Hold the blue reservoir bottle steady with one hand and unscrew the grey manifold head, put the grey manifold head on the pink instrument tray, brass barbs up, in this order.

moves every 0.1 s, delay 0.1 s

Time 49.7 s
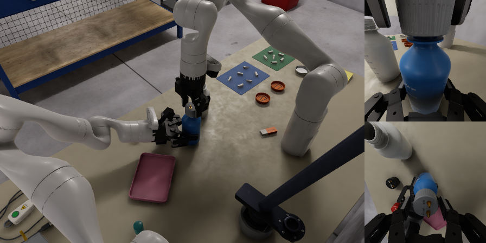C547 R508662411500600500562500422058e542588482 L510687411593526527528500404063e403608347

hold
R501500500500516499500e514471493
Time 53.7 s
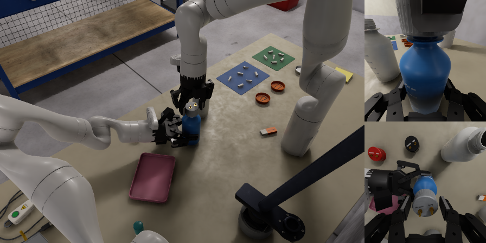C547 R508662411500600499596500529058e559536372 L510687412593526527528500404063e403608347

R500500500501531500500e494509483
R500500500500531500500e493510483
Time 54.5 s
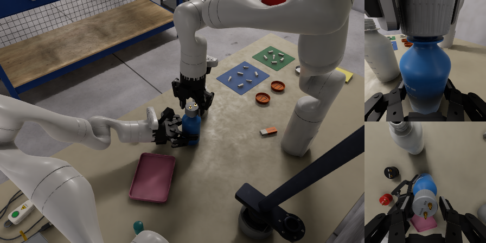C547 R508661411500600500577500436058e550550352 L510687412593526527528500404063e403608347

R499501500500538500500e468556460
R499501500500523500500e479537478
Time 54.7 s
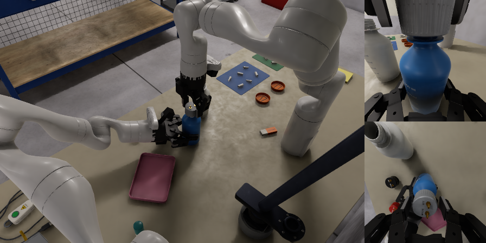C547 R508661411500600501554500416058e544563343 L510687412593526527528500404063e403608347

Re491513495
R500501501499501500500
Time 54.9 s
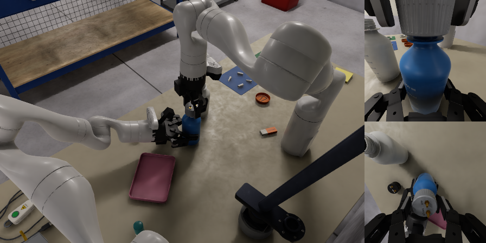C547 R508661411500600501549500413058e542566341 L510687412593526527528500404063e403608347

R500501500499500500460
R501500500500500500460
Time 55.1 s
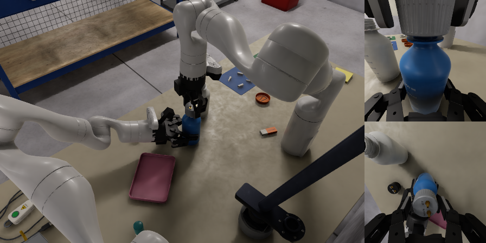C547 R508662411500600500549500413058e542566341 L510687412593526527528500404063e403608347

R501500500500500500460
R500500500500499500460
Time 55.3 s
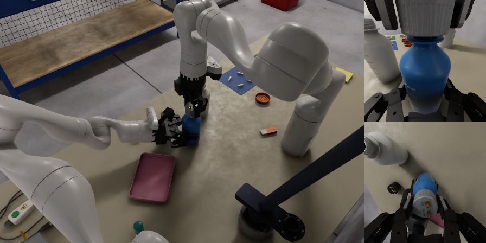C547 R508662411500600500549500413044e542566341 L510687412593526527528500404063e403608347

R500500500500499500490
R500500500500500500490
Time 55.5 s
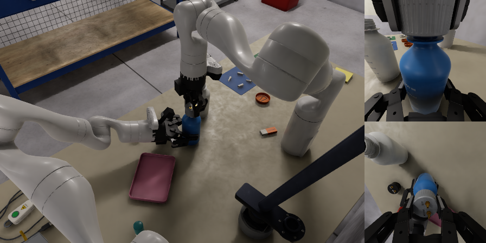C547 R508662411500600500549500413044e542566341 L510687412593526527528500404063e403608347

R500500500500500500490
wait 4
R500500500500482500500e514472517
R501500500500465499500e529447537
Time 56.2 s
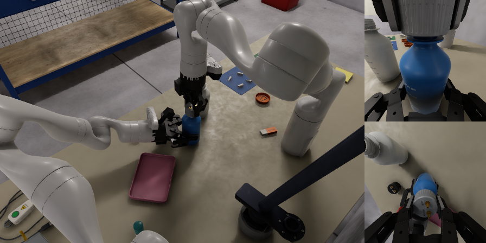C547 R508662411500600500549500413044e542566342 L510687411593526527528500404063e403608347

R501500500500459500500e532443548
R501500500499459500500e529451553
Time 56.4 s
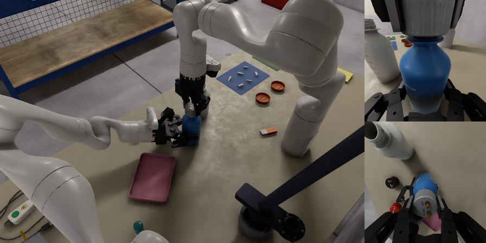C547 R508662411500600500575500434044e551549354 L510687412593526527528500404063e403609348

R501500500499459500500e524460555
R501500500499460500500e519469552
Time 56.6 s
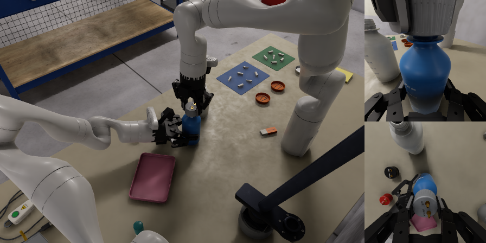C547 R508661411500600500592500461044e557540366 L510687412593526527528500404063e403609347

R501500500499462500500e515477549
R500500500499463500500e511483544
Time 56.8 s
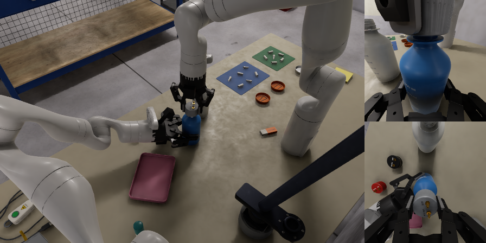C547 R508661411500600500600500491044e561534376 L510687412593526527528500404063e403609347

R500500500500463500500e509487540
R500500500500463500500e507491537
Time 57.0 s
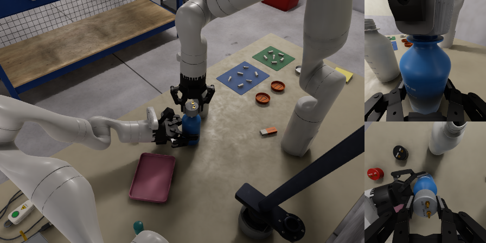C547 R508661411500600500598500519044e563531385 L510687412593526527528500404063e403609347

R500500500499463500500e505493533
R500500500499463500500e504495530
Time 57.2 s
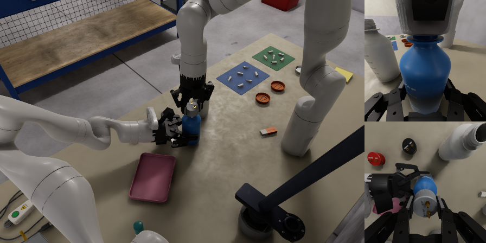C547 R508661411500600500592500540044e564530389 L510687412593526527528500404063e403609347

R500500499500463500500e503497528
R500500499500463499500e502498528
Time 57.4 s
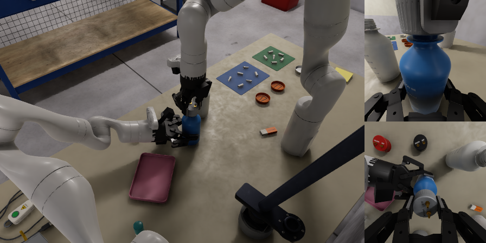C547 R508661411500600500572500570044e565529399 L510687412593526527528500404063e403609347

R500500500500463499500e502499528
R501500500499462500500e502500527
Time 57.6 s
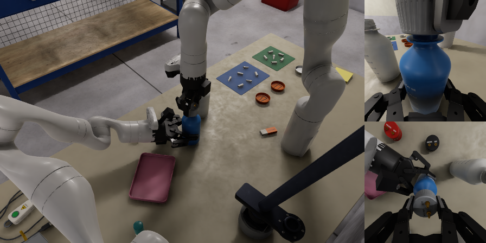C547 R508661411500600500549500587044e566529405 L510687412593526527528500404063e403609347

R501500500500462500500e502501526
R500500499500462500500e500502527
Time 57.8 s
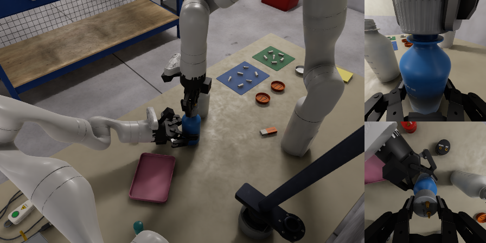C547 R508661411500600500521500598044e567528411 L510687412593526527528500404063e403608347

R500500500500462499500e499503529
R500500500500462500500e499504530
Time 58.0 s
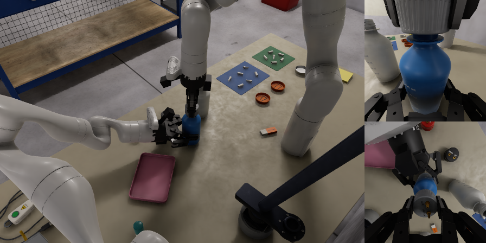C547 R508661411500600500492500600044e567529417 L510687412593526527528500404063e403608347

R500500500500463500500e499506531
R500500500500464499500e497508532
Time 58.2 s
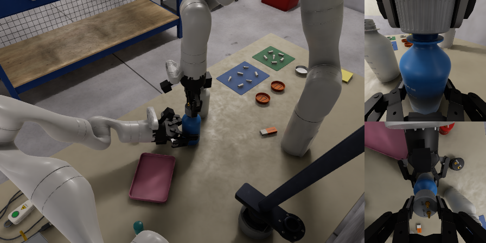C547 R508661411500600500463500593044e567530424 L510687412593526527528500404063e403608347

R500500500500467499500e497507526
R500500500500469500500e498505517
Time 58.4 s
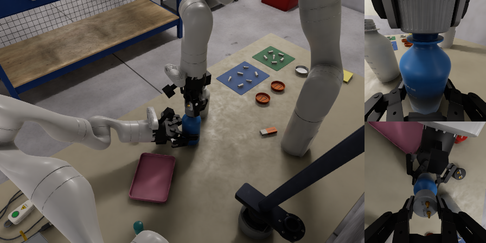C547 R508661411500600500440500580044e566532430 L510687412593526527528500404063e403608347

R500500500500469500500
R500500499500470500500
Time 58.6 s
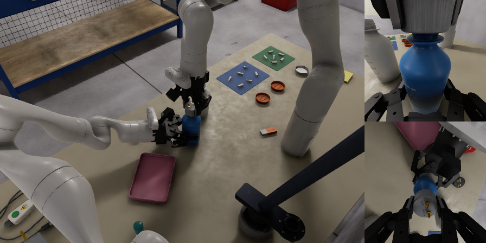C547 R508661411500600500422500563044e566533433 L510687412593526527528500404063e403608347

R500500500500470500500
R500500500500470500500
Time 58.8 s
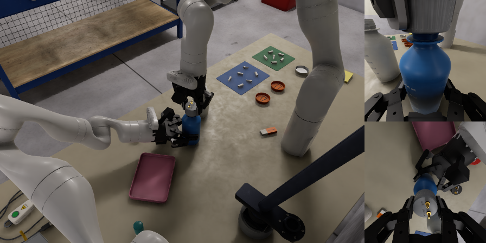C547 R508661411500600500410500543044e566534435 L510687411593526527528500404063e403608347

R500500500500469500500
R500500500500469500500
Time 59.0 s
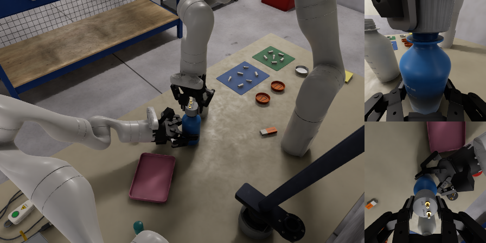C547 R508661411500600500402500521044e566535438 L510687412593526527528500404063e403608347

R500500500500469500500
R500500500500469500500
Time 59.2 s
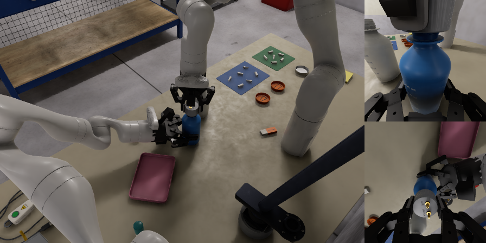C547 R508661411500600500400500497044e565536441 L510687412593526527528500404063e403608347

R500500499500469500500
R500500499500469500500
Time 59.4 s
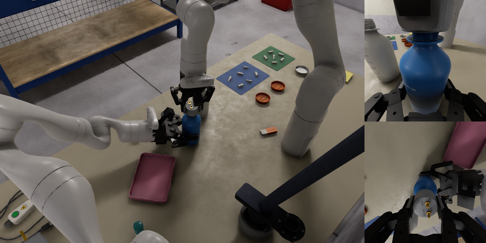C547 R508661411500600500404500473044e564538444 L510687412593526527528500404063e404608347

R500500500500468500500
R500500500500468500500
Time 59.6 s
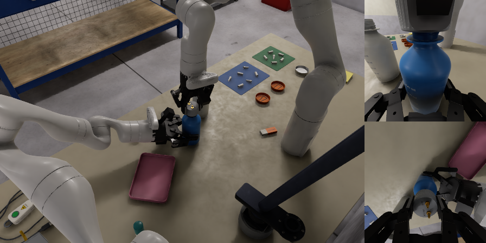C547 R508661411500600500413500451044e564539448 L510687411593526527528500404063e403608347

R500500500500469500500
R500500500500469500500e495513519
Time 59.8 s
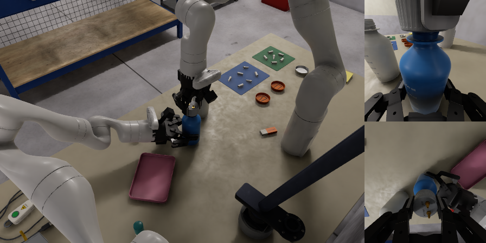C547 R508661411500600500428500431044e563542451 L510687411593526527528500404063e403608347

R500500500500469500500
R500500500500469500500
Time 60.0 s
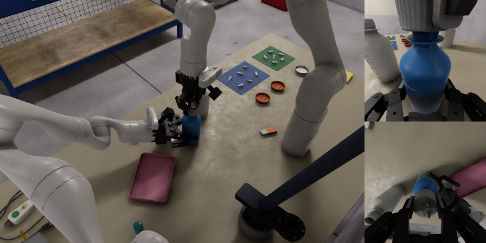C547 R508661411500600500447500415044e562545455 L510687412593526527528500404063e404608347

R500500499500469500500e490523526
R500500499500467500500e483537538
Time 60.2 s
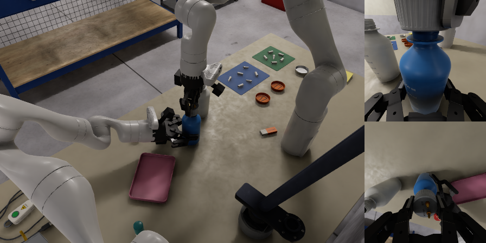C547 R508661411500600500469500405044e560549461 L510687412593526527528500404063e404608347

R500500500500463500500e476552544
R500500500500460499500e470562542
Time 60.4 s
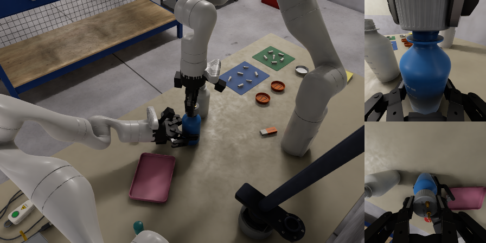C547 R508661411500600500487500401044e558554465 L510687411593527527528500404063e404608347

R499500500500460499500e467566534
R499500499500462500500e467566524
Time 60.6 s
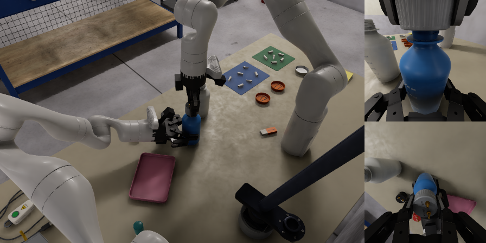C547 R508660411500600500526500403044e548574478 L510687412593526527528500404063e404608348

R500500499500465500500e469561514
R500498499500479500500
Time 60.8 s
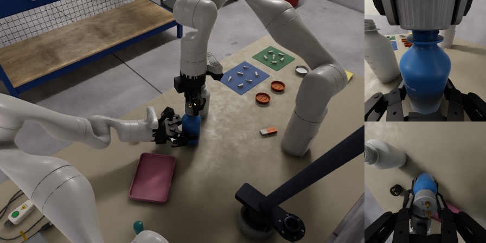C547 R508660411500600500552500415044e542588482 L510687412593526527528500404063e403608347

R500497499
Re501494497
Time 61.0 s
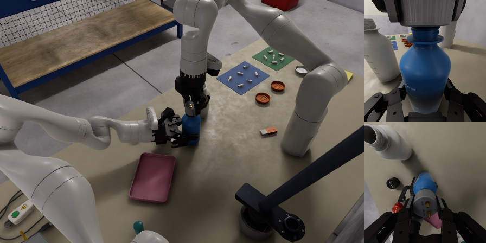C547 R508660411500600499561500421044e541590482 L510687412593526527528500404063e403608347

R500499500500500499500
hold
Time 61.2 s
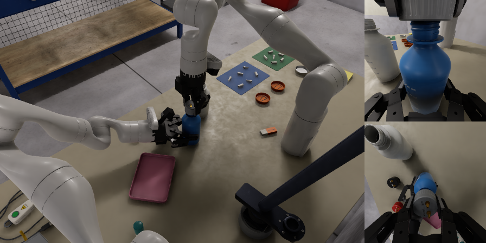C547 R508659411500600500562500421044e541588481 L510687411593526527528500404063e403608347

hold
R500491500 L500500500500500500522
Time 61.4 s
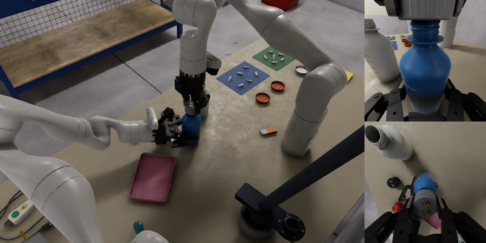C547 R508659411500600500562500421044e541588481 L510687411593526527528500404063e403608347

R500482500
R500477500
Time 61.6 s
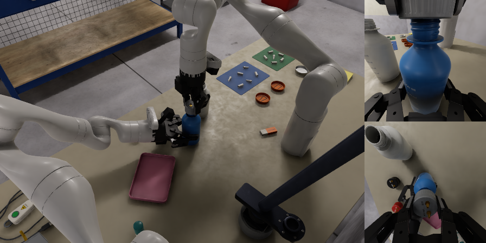C547 R508658411500600500562500421044e541587481 L510687411593526527528500404064e403608347

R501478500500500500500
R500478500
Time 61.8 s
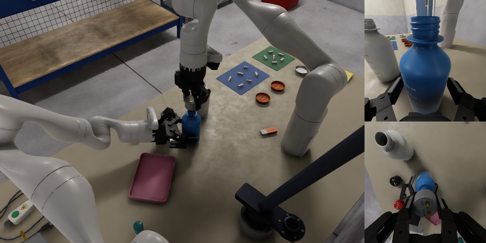C547 R508651411500600500562500421045e543583480 L510687411593526527528500404085e403608347

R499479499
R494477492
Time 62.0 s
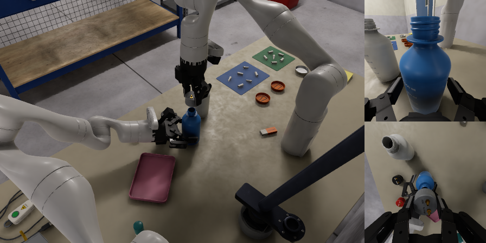C547 R508648411500600500562500421044e544581480 L510687411593526527528500404085e403608347

R487478483 L499499500
R479486471e474491471 L491495497500501501500
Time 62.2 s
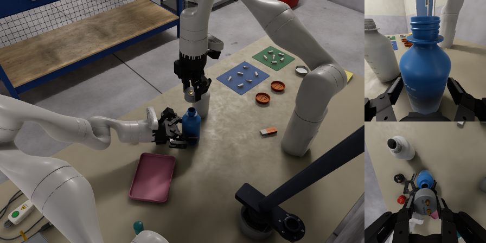C547 R506642408500600499562500421044e542577475 L510687411593526527528500404085e403608347

R472496463e465497465 L481491494500501502500
R468500458e464498460 L469486492499501503500
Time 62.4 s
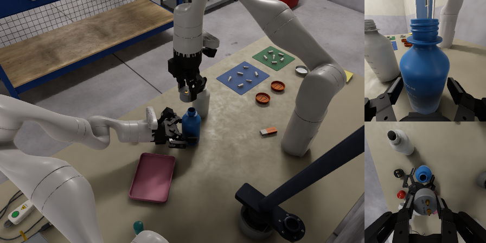C547 R501639401501600500562499422044e534576467 L507686411593527527528500404085e403604345

R468501458e467499459 L464483491499502503500
R469505458e469503460 L457479500499502504500
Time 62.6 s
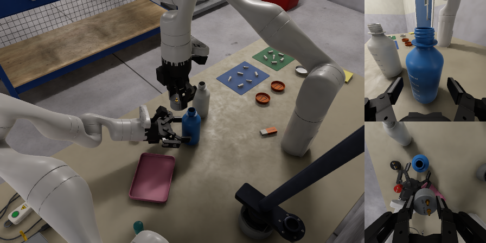C547 R493639392501600500562499421044e526576458 L500682409592529526527500404085e402598341

R469511459e471508462 L458478507498503504500
R472521463e473514467 L462478516499503504500
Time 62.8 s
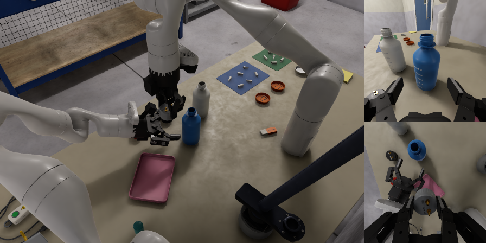C547 R486641383501600500562499421044e519577449 L490678409591532524526500403085e404591340

R476532468e476519474 L469483519499503504500
R483542477e480524485 L478487517
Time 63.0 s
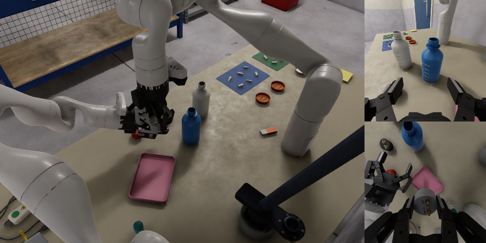C547 R480646375501600500562500421044e514581443 L482673413591535522524500403085e406588341

R489548486e484527494 L485491512500502502500
R495553494e488530503 L493496506
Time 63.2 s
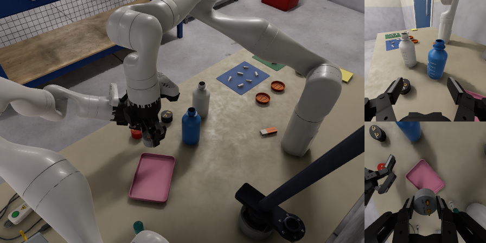C547 R477655371501600500562500421044e510587440 L478671416590537521523500403085e407588342

R499552497e490530506 L498498503500500500500
R500548499e493527507
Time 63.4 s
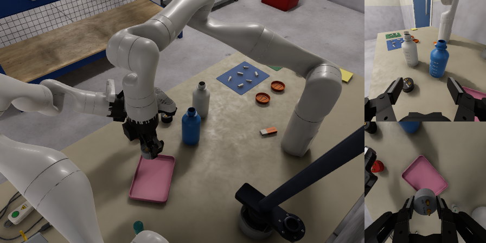C547 R476667370501600500562500421044e507594441 L477670417590538520522500402085e407587342

R501541501e495523506
R501531501e496518505
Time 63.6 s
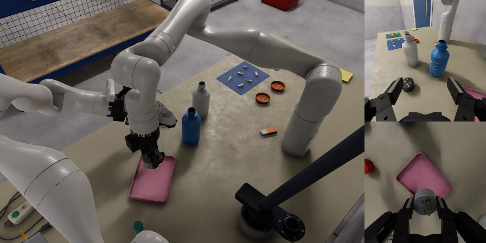C547 R476675369500600500562500421044e506596442 L477670417590538520522500402085e407587342

R500521501e498513503
R500510501
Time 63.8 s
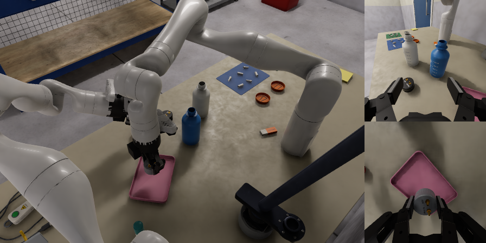C547 R476683370500600500562500421044e505602443 L477670417590538521522500402085e407588342

hold
hold
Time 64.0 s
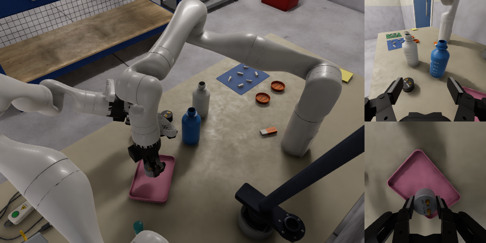C547 R476685370500600500562500421044e505602443 L477670417590537521522500402085e407588342

R500500499
hold
hold
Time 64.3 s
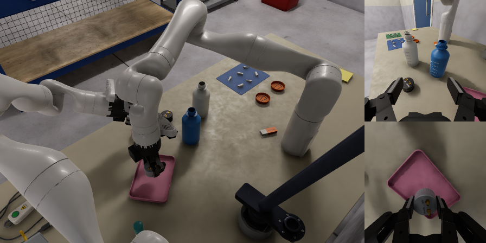C547 R476685370500600500562500421044e505602443 L477670417590537521522500402085e407588342

hold
hold
R500507500
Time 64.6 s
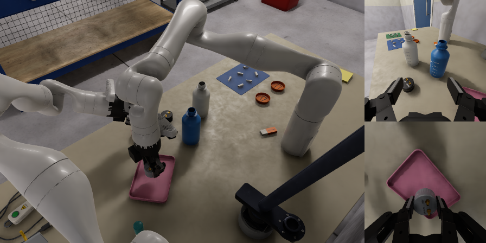C547 R476685370500600500562500421044e505602443 L477670417590537521522500402085e407588342

R501513500
R501517500
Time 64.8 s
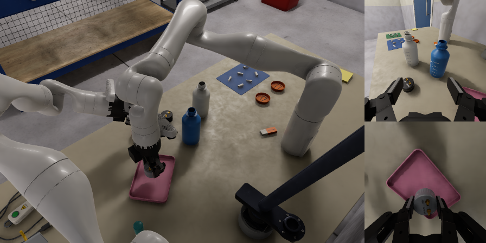C547 R476687370500600500562500421044e505604443 L477670417590537521522500402085e407588342

R500515500
R501514500
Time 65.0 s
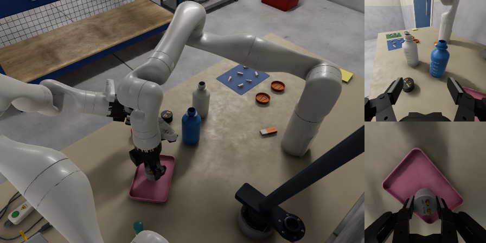C547 R476691370500600500562500421044e504606443 L477670417590537521522500402085e407588342

R500509500
R500505501
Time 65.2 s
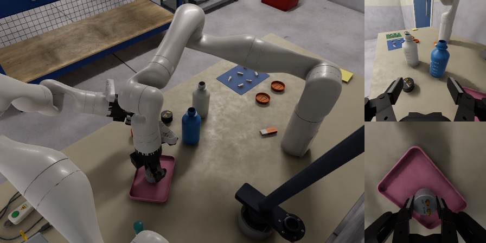C547 R476693370500600500562500421044e504607443 L477670417590537521522500402085e407588342

R500503501500500500526
hold
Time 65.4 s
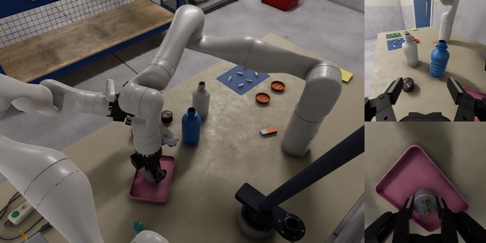C547 R476694370500600500562500421044e504607443 L477670417590537521522500402085e407588342

R500502500
hold
